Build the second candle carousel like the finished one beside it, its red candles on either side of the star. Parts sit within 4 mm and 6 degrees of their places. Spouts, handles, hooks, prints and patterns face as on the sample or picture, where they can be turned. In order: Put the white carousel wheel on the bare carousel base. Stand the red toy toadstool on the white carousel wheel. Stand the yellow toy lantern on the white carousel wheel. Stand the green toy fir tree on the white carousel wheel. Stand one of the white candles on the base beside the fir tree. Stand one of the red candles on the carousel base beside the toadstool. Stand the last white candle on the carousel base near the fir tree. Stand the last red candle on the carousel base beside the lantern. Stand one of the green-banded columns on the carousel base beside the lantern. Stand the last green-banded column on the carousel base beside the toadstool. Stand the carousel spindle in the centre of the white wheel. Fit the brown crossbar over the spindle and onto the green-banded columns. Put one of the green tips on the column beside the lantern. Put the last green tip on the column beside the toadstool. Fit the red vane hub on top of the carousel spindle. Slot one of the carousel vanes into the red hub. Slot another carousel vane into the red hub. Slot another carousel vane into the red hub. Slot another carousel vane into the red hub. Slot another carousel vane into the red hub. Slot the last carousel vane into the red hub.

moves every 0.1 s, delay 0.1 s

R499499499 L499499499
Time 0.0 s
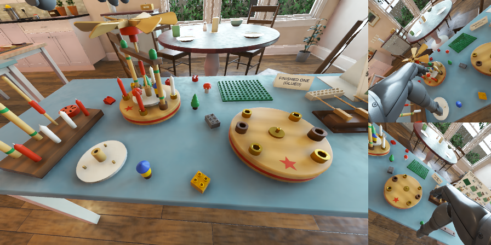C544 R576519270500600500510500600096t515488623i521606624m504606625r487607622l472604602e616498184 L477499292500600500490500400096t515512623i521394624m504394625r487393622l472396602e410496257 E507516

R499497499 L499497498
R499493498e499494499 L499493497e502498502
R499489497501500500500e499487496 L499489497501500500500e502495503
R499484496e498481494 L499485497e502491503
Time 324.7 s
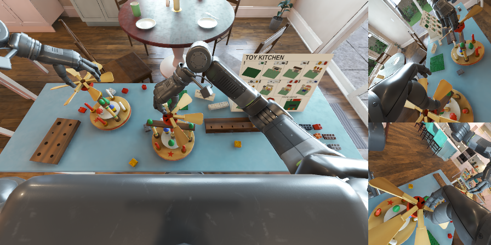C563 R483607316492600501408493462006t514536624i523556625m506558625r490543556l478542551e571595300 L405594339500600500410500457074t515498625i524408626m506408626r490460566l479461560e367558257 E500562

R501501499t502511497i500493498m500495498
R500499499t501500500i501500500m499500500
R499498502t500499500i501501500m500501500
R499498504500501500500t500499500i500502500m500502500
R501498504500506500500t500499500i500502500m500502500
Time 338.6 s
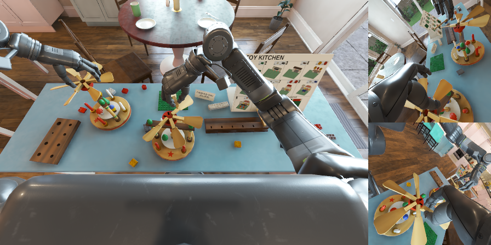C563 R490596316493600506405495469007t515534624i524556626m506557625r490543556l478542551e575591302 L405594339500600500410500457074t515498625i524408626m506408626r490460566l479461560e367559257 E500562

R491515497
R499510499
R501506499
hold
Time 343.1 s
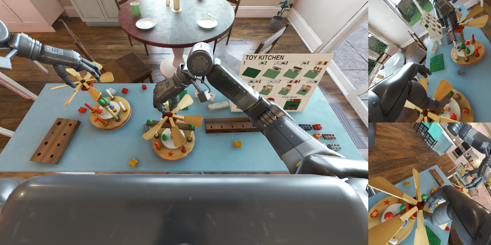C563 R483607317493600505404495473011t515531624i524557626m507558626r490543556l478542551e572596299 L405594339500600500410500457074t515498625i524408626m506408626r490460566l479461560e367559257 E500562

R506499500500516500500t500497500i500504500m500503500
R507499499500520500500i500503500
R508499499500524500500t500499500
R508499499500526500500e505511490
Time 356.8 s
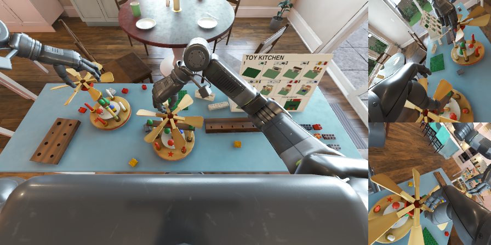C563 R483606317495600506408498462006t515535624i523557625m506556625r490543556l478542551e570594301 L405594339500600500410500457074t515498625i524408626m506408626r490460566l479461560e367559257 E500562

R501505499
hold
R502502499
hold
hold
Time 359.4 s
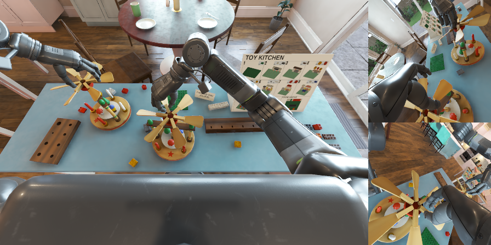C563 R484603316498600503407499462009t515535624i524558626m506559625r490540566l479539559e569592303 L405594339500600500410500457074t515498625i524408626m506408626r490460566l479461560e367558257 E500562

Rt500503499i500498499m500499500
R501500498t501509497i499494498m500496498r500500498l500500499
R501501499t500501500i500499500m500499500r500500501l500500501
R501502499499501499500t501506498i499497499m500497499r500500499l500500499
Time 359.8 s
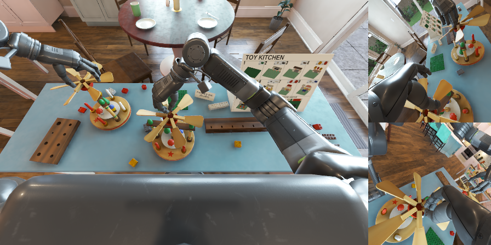C563 R485603314500600500407500463000t515541623i523553624m506556624r490540565l479539559e571589304 L405594339500600500410500457074t515498625i524408626m506408626r490460566l479461560e367558257 E500562

R501503500498501499500t501512495i499495498m500495498r500500497l500500497
R499505500498501499500t500497501i501504501m500500501r500500501l500500501
R498507501498501499500t500495502i501505502r500500502l500500502
R497508501499501499500
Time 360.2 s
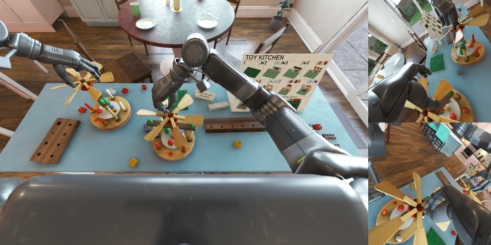C563 R484604315501600498407500465000t515542623i523553624m506554624r490540565l478539559e570590304 L405594339500600501410500457074t515498625i524408626m506408626r490460566l479461560e367558257 E500562

R497508500500501500500t501501500i500499500m501500500r500500499l501500499
R499509500500501499500t501506498i499497499m500498499r500500497l501500497
R501510499500501499500t501505499
Rt501503499i500498499r500500497l501500497
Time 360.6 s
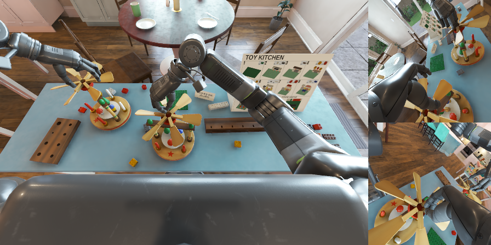C563 R482604316501600497406500466000t515543623i523554625m506553624r490540564l479539558e569590305 L405594339500600501410500457074t515498625i524408626m506408626r490460566l479461560e367559257 E500562

R502509499t501501500m500499500r500500497
R503506499500499500500t501500500i500499500m500500501r500500497l500500498
R503503499501498500500t501499500
R503500499502498500500t500496501i500503500m500503500r500501500
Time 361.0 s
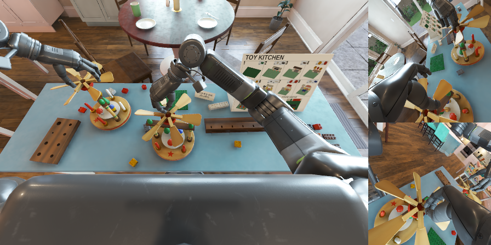C563 R483604315501600498406500465000t515543623i523553625m506553624r490540561l479539555e569590305 L405594339500600500410500457074t515498625i524408626m506408626r490460566l479461560e367558257 E500562

R502498499502498500500t500491502i501508501m500508501r500500502l500500503
R501497501502499501500t500488502i501511501m500511501l500500504
R500496503t500490501i500509501r500500502
Rr500500502
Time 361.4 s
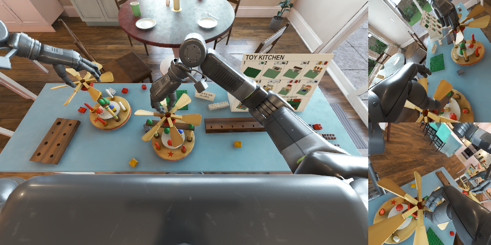C563 R483604316500600500407501463014t515533625i524562625m506562625r490540562l479539558e569589304 L405594339500600500410500457074t515498625i524408626m506408626r490460566l479461560e367558257 E500562

Ri500501500r500500502l500500502
Rr500500502
Rr500500502
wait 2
R501499497500512500500t500498500i500502500m500502500
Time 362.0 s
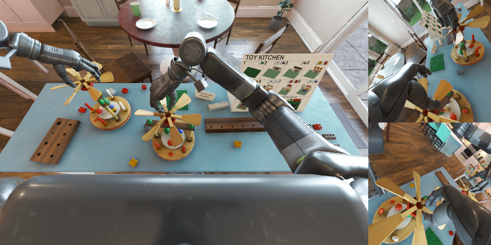C563 R483604316500600500407500464020t515529624i524564626m506564625r490540566l478539560e569589305 L405594339500600500410500457074t515498625i524408626m506408626r490460566l479461560e367558257 E500562

R502499495500524500500
R502499494500529500500
R502498494500529500500
R501499494500529500500
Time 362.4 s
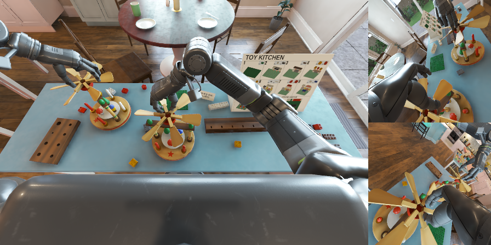C563 R483603315501600500400501495023t515528625i524566626m506566625r490540566l478539560e572591303 L405594339500600500410500457074t515498625i524408626m506408626r490460566l479461560e367558257 E500562

R501499494500529500500
R502499494500530500500
R502498494500530500500
R502499494500529500500
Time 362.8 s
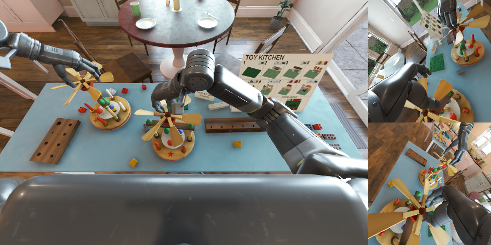C563 R483603313501600500407501537023t515528625i524566626m506566625r490540566l478539560e574594301 L405594339500600500410500457074t515498625i524408626m506408626r490460566l479461560e367558257 E500562

R501499494500527500500
R501500496500518501500e494497503
R501502498e502493504
R502503500e504495502
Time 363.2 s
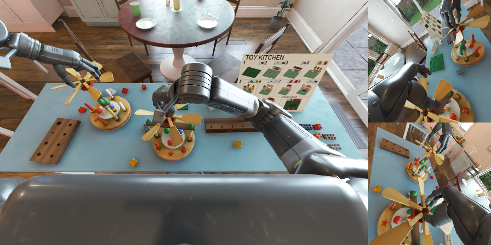C563 R483603311500600500423500564023t515528625i524566626m506566625r490540566l478539560e570595301 L405594339500600500410500457074t515498625i524408626m506408626r490460566l479461560e367558257 E500562

R503504499
R504506500500498500500
R505507500500497500500
R506507501499496500500
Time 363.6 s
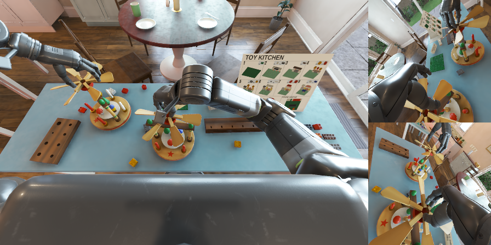C563 R484604312499600500423499563023t515528624i524566625m506566625r490540566l478539560e572594301 L405594339500600501410500457074t515498625i524408626m506408626r490460566l479461560e367559257 E500562

R506507501499496500500
hold
Rm501501500
R501507498i499499500
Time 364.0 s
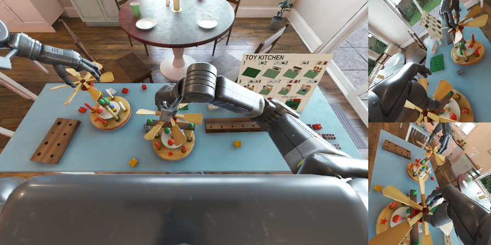C563 R485604312498600500420499561024t515528624i524567625m506566625r490540566l478539560e575594301 L405594339500600501410500457074t515498625i524408626m506408626r490460566l479461560e367559257 E500562

R501507497
R501507496
R501507496
Ri500499500
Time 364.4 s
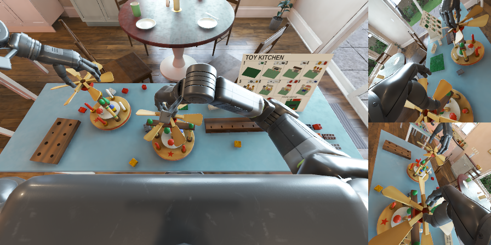C563 R485604311498600500420499561024t515527624i523567625m507566625r490540566l478539560e574594301 L405594339500600501410500457074t515498625i524408626m506408626r490460566l479461560e367559257 E500562

R501506498
R501505499
R501503499m499501501
R501502499
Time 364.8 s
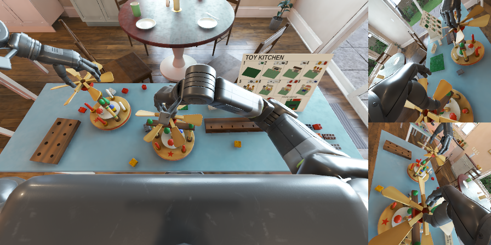C563 R484604311499600500420499561024t515527624i523566625m507566625r490540566l478539560e574594301 L405594339500600501410500457074t515498625i524408626m506408626r490460566l479461560e367559257 E500562

R501501499
R501500499t501500500i501499500
R501498499i501500500m500501501
R501497499
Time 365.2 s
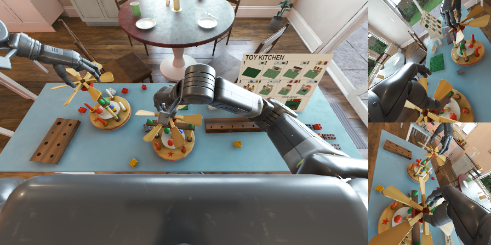C563 R484604310499600500420499560023t515527624i524565625m506566625r490540566l478539560e573594301 L405594339500600500410500457074t515498625i524408626m506408626r490460566l479461560e367558257 E500562

R501497500i500501500
Rm500499500
R501498499
Rm500499499
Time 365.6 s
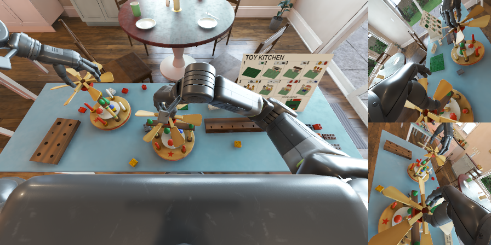C563 R484603310499600499420500560024t515527624i524566625m506567626r490540566l478539560e573594301 L405594339500600500410500457074t515498625i524408626m506408626r490460566l479461560e367558257 E500562

hold
hold
R501499499500509499500t500502500i500499500m500499500
R502499499500518499500t500509498i499495499m500496499r500500499l501500498
R502499499500522499500t500501500i500499500m501500500r499500500l501500500e489492508
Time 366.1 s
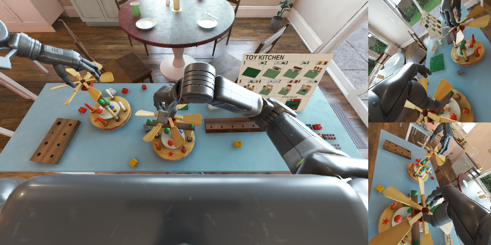C563 R484603310500600499423500564023t515528624i524566625m506566625r490540566l478539560e572594301 L405594339500600500410500457074t515498625i524408626m506408626r490460566l479461560e367558257 E500562

R503499499500521499500t500508498i499496499m500497499r500500499l500500499e493482512
R503499499500518499500t500498501i500500501m500500501r500500501l500500501e496479514
R503499499500513500500t500504499i500497499m500498499r500501500l500500499e496482511
R502501500500507500500t500496501i500501500m500500501r500500501l500500501e497487507
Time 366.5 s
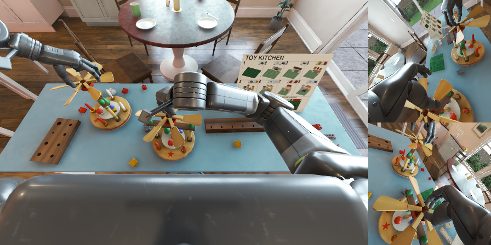C563 R485603310501600499445501583013t515534623i523562625m506563625r490540565l479539559e569589305 L405594339500600501410500457074t515498625i524408626m506408626r490460566l479461560e367559257 E500562

R501502500i500501500e500491504
R501503499m500501501e501496502
R502504499500500500500e501500500
R502506499e501502499
